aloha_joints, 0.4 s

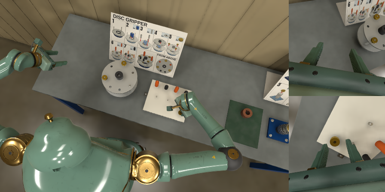R joints 109 82 -122 119 -123 86 -112, 360 -402 928, -1 0 -100, 82 57 -1, 44. L joints 113 71 -103 119 -106 59 -5, 505 251 1109, 50 -41 -76, -63 -78 0, 66. Torso joints 350. Base. Camera 106 -219 2007, 28 3 -96, 13 -99 1
[1.980, 1.242, -1.789, 2.077, -1.857, 1.036, -0.094, 0.60, 1.903, 1.430, -2.136, 2.080, -2.145, 1.497, -1.948, 0.40, 0.350, 0.000, 0.000, 0.000]

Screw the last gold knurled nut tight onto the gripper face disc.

[1.980, 1.241, -1.789, 2.077, -1.858, 1.036, -0.092, 0.60, 1.898, 1.451, -2.145, 2.081, -2.163, 1.491, -2.004, 0.40, 0.350, 0.000, 0.000, 0.000]
